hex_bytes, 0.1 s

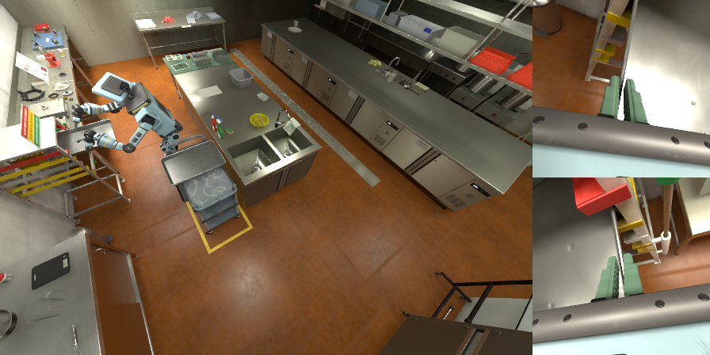R -1921 1475 1481, -42 77 -48, -53 22 82, 8. L -1664 1475 1194, -61 77 -19, -53 -21 82, 8. Base. Camera 2506, 7 84 54, 100 -8 0

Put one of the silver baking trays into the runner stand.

87B803874800800800FF58897FC876800800800FFF800800800
